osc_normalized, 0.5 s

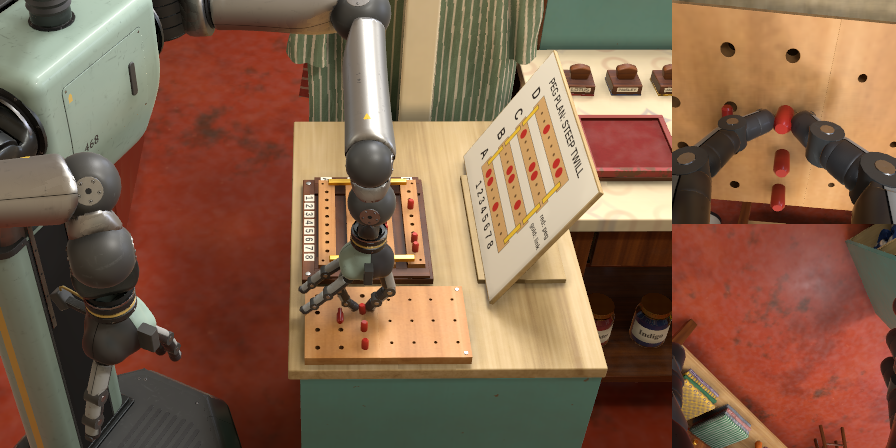R 421 -383 282, 0 0 -100, 0 100 0, 126, tips 0 -75 145, 23 74 147, 0 74 147, -23 74 147. L 532 104 23, -3 -1 -100, 89 46 -3, 9, tips 0 13 145, 23 -102 129, 0 -14 147, -23 -100 132. Base. Camera 1007 -999 1300, -32 67 -67, 90 44 1

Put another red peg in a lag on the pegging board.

[0.000, 0.000, 0.000, 0.000, 0.000, 0.000, -1.00, 0.000, 0.000, 0.000, 0.000, 0.000, 0.000, 0.000, 0.000, 0.000, 0.000, 0.000, 0.000, -0.032, 0.041, 0.193, 0.000, 0.000, 0.000, 1.00, 0.000, 0.009, -0.005, 0.000, 0.045, 0.040, 0.000, 0.003, -0.006, 0.000, 0.026, 0.026, 0.000, 0.000, 0.000]
